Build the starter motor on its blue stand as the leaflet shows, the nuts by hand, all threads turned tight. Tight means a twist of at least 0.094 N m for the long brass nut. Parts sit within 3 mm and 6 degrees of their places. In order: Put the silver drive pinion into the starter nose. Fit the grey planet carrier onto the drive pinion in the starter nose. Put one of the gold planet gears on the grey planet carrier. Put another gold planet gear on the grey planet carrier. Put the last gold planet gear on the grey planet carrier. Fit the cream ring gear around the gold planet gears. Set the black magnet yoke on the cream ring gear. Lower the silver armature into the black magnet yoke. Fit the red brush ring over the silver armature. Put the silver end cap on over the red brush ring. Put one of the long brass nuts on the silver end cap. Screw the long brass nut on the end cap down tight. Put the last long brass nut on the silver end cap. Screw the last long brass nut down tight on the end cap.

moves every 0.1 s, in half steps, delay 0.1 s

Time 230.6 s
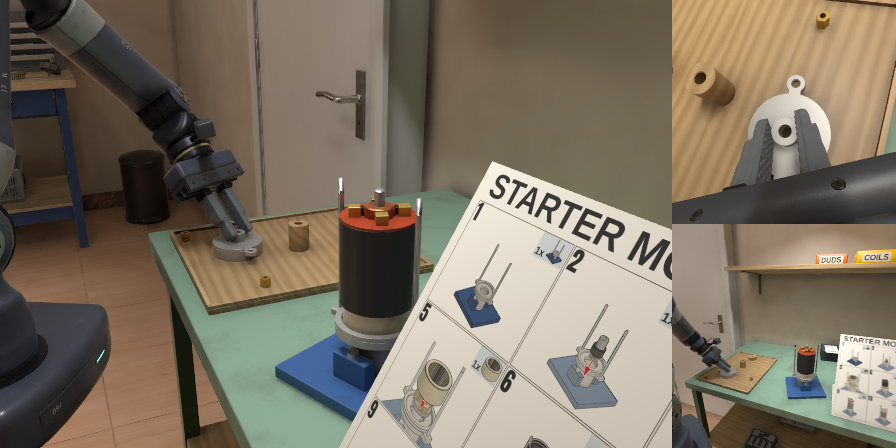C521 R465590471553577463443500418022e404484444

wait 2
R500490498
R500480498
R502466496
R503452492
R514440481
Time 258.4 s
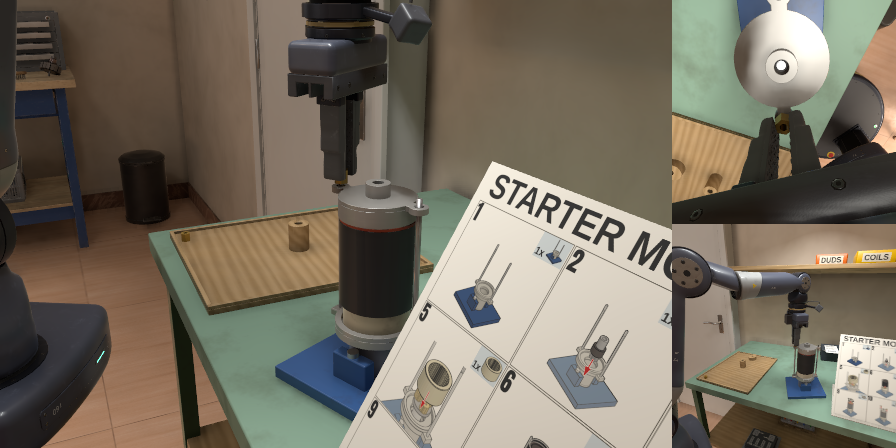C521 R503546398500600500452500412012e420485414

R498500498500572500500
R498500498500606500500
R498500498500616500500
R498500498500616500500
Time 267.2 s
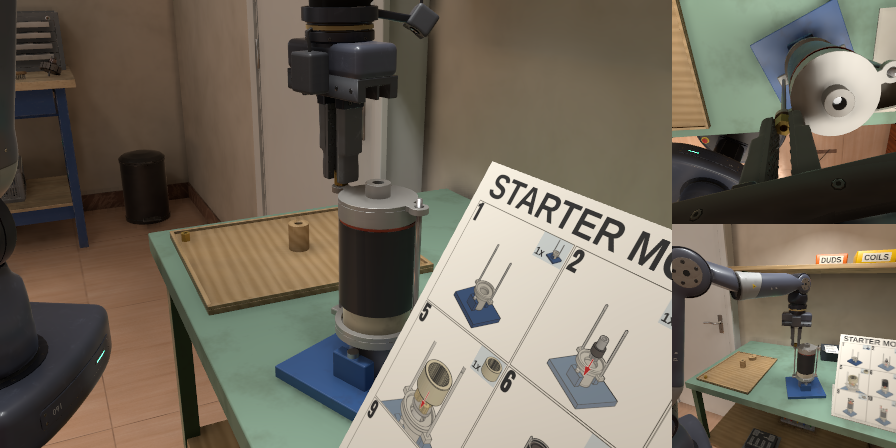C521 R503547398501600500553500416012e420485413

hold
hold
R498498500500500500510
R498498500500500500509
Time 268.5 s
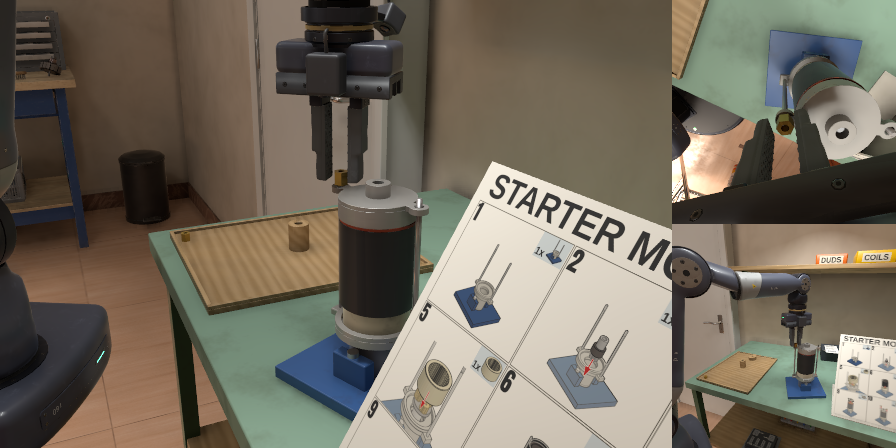C521 R503547398500600500597500477021e420485414

R498500498500382500500
R498500498500382500500
R498500500500384500500
R498498500500386500500
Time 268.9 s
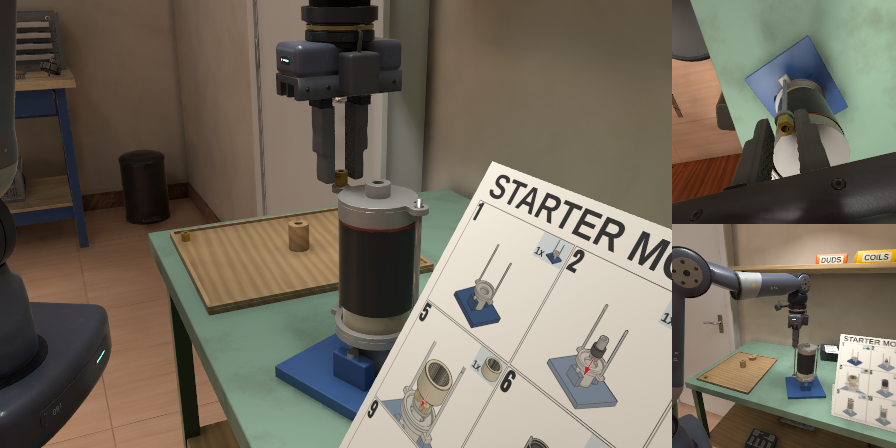C521 R503547398500600500580500560021e420485414

R498498500500386500500
R498498498500382500500
R498500498500382500500
R498500500500382500500
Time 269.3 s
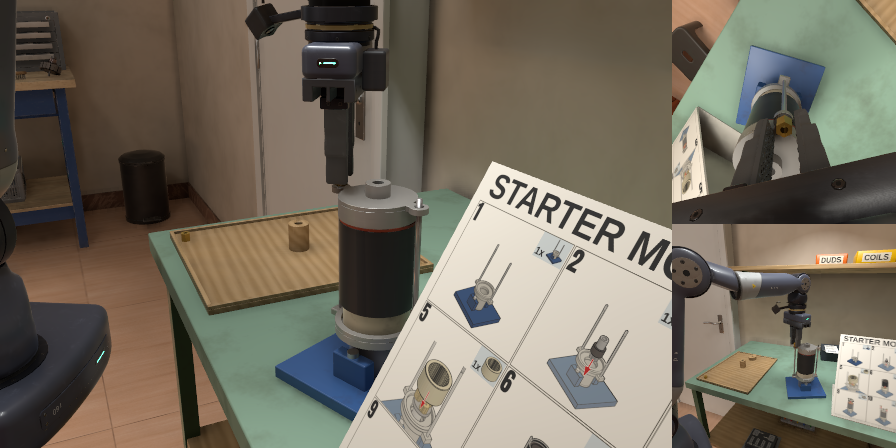C521 R503546398500600500495500600021e420485414

R500498500500384500500
R500498500500384500500
R498500498500386500500
R498500498500384500500
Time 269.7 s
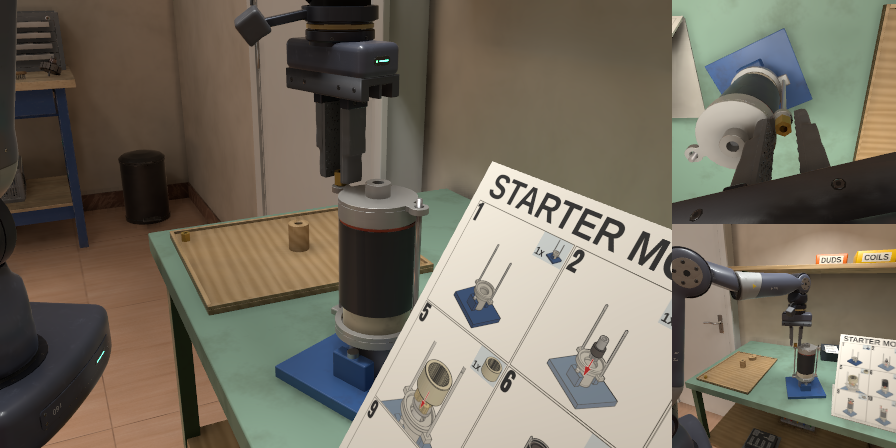C521 R503546398500600500427500569021e420485414

R498498500500384500500
R498498500500384500500
R498500500500386500500
R498500498500382498500
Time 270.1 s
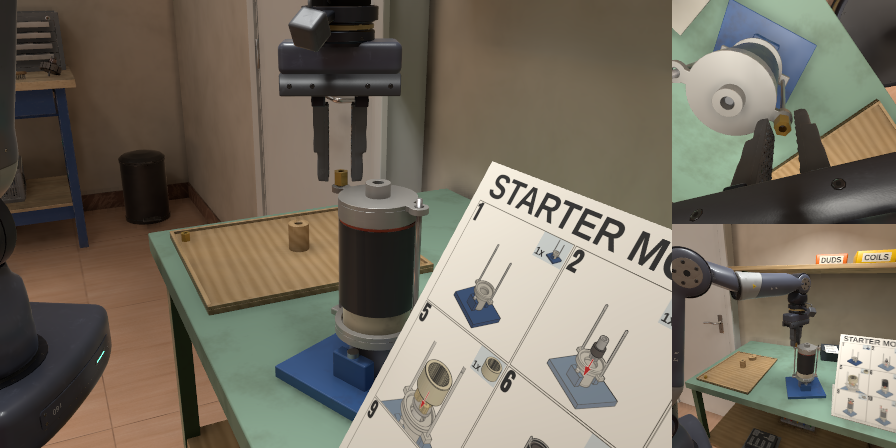C521 R503546398500600500401500489021e420485414

R500498500500384498500
R500498500500392500500
R498500500500432500500
R498500498500476500479
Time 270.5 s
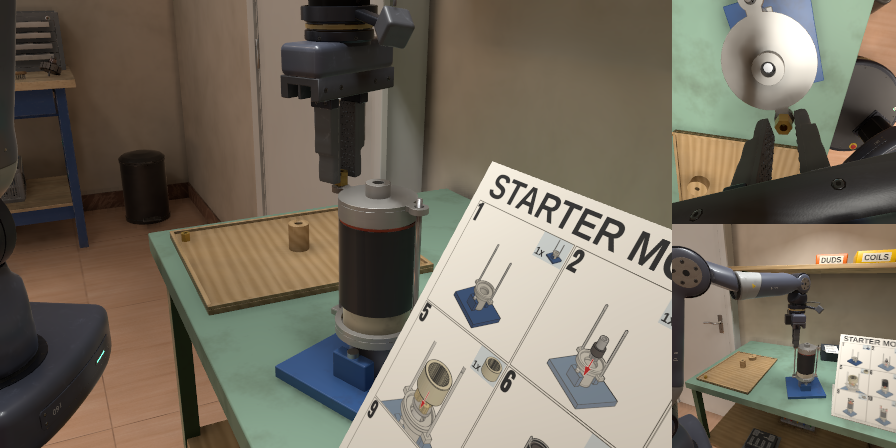C521 R503547399500600500448500414021e420485414

hold
hold
hold
hold
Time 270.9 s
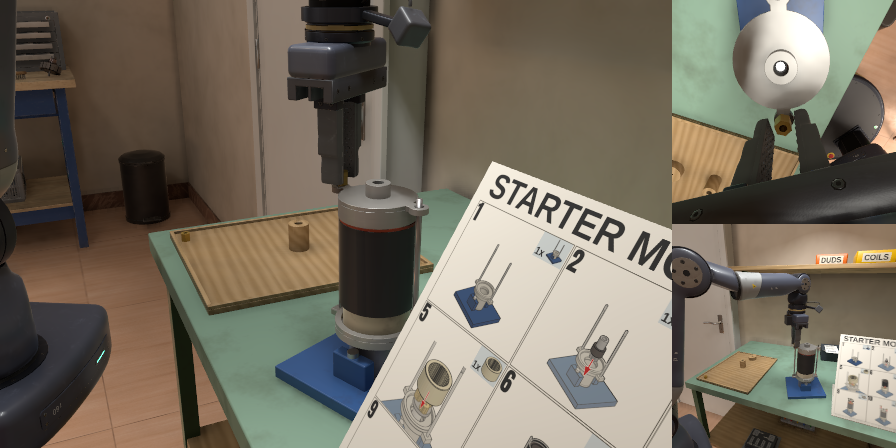C521 R503547398500600500452500412021e420485414

hold
R498498498500508500500
R498498498500548500500
R498498498500592500500
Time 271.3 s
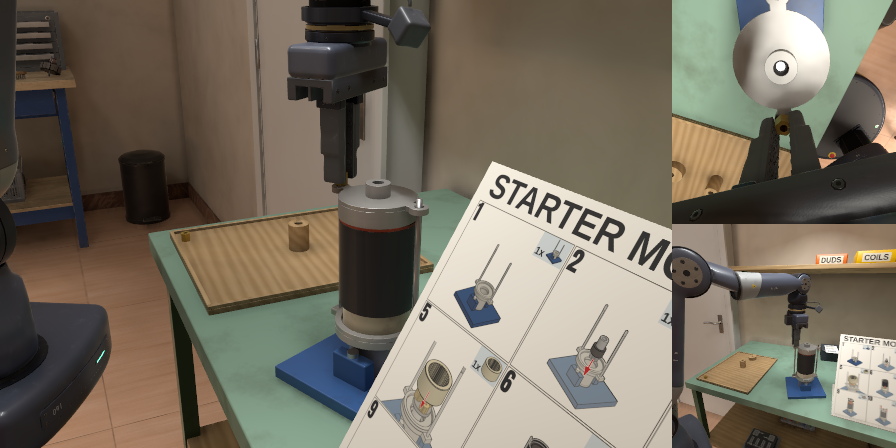C521 R503547398500600500450500413012e420485414

R498498498500612500500
R498498498500616500500
R498498498500616500500
R498498498500618500500
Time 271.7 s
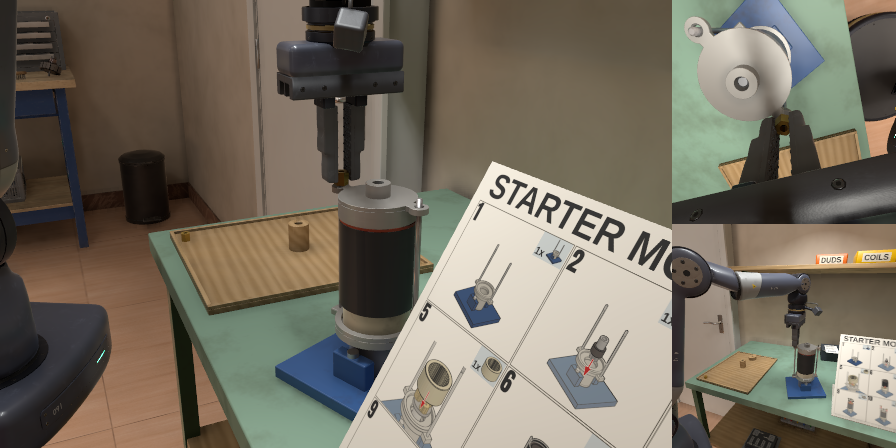C521 R503547399500600500404500471012e420485414

R496498498500616500500
R496498498500616500500
R496498498500616500500
R496498498500618500500
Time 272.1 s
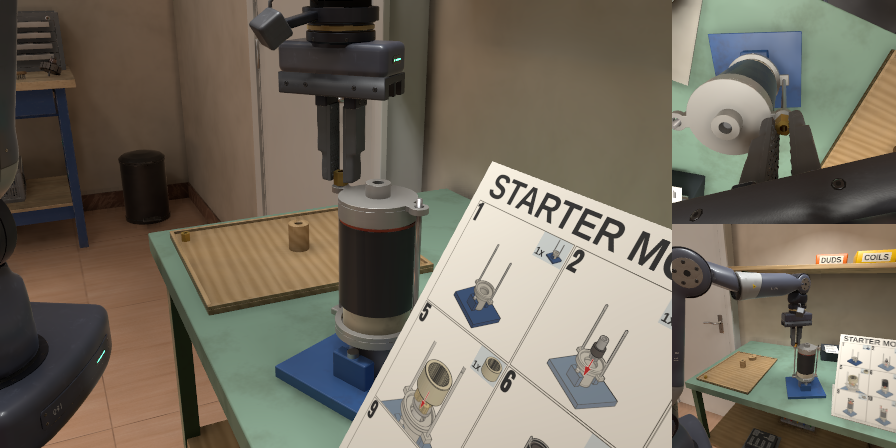C521 R503547399500600500417501555012e420485414

R496498498502618500500
R496500498502618500500
R496500498500616500500
R496500498500618502500
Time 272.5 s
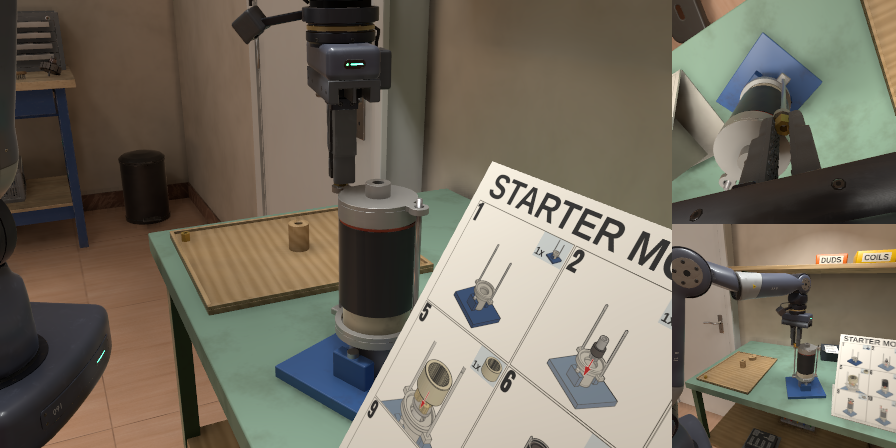C521 R503547398501600500489500599012e420485413

R496500500500616502500
R496500500500616500500
R496500500500616500500
R496500500500616502500
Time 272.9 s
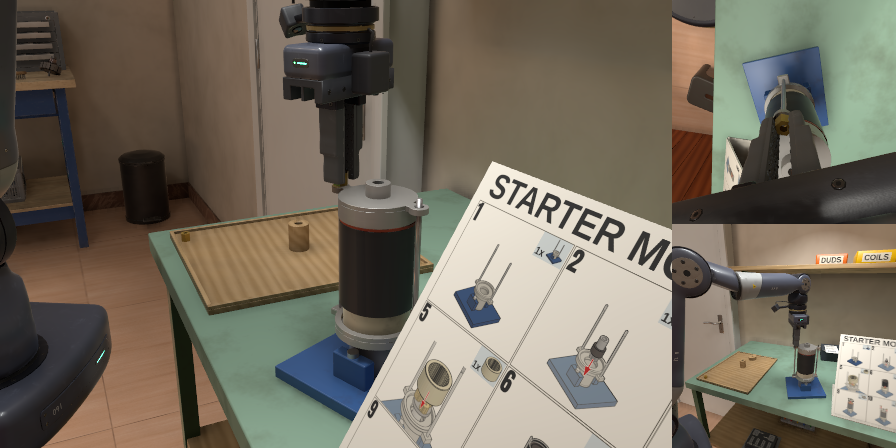C521 R503547398501600500570500572012e420485414

R496500500502616500500
R496500500502618500500
R496500500500616500500
R496500500500616502500
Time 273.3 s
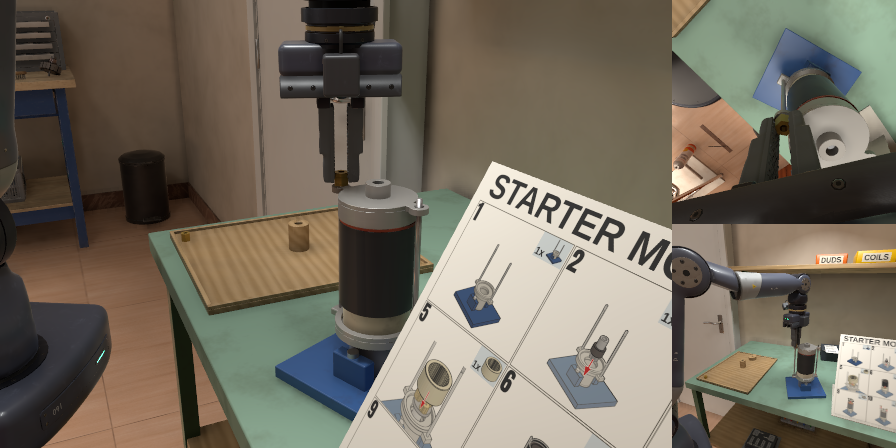C521 R503547398501600500600499492012e420485414

R496500500502616502500
R498500500502616500500
R498500500500618500500
R498500500500610500500
